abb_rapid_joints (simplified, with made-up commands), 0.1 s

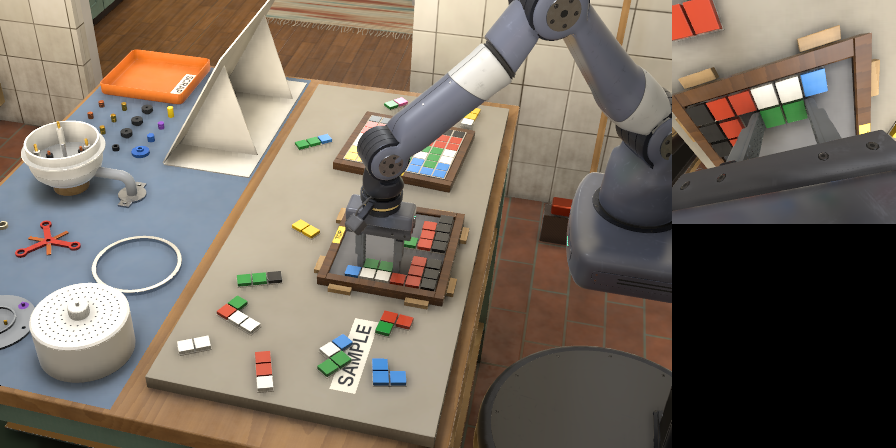R joints -32 49 77 0 54 122, 492 267 53, 0 -1 -100, 100 0 0, 51. Torso joints 501. Base. Camera 261 1429 1035, 20 -77 -61, -97 -26 0
MoveAbsJ [-31.8,48.7,77.5,-0.4,53.9,121.9], v10, fine, tool0;
g_MoveTo 51.4;
Set_torso [501.5];
Set_base [0.0,0.0,0.0];

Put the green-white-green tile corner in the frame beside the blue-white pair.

MoveAbsJ [-31.9,48.7,77.4,-0.4,54.1,122.5], v10, fine, tool0;
g_MoveTo 61.4;
Set_base [-0.2,0.0,0.0];
